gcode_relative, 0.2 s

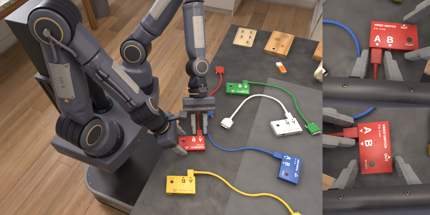R 356 -73 22, 46 18 -87, 38 -93 1, 66. L 396 -4 21, 27 -65 -71, -92 -38 0, 27. Camera 504 -470 767, -29 54 -79, 92 39 -8

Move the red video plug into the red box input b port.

T1 G91 G1 X0.1 Y-0.6 Z-1.8
T2 G91 G1 X0.3 Y-0.5 Z-2.6
